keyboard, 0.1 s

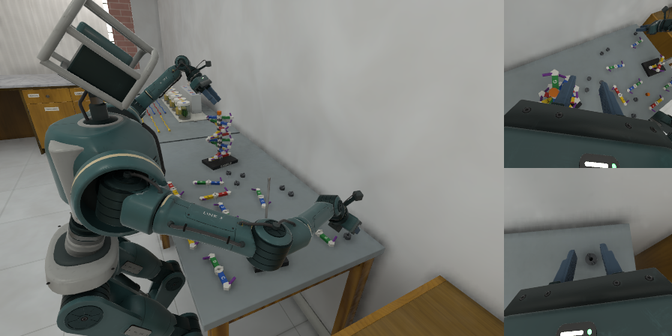R 364 595 732, 58 70 42, 59 0 -81, 44. L -151 297 1223, 70 70 -16, -23 0 -97, 44. Base. Camera 1429, 2 46 89, 100 -4 0

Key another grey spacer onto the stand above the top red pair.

-
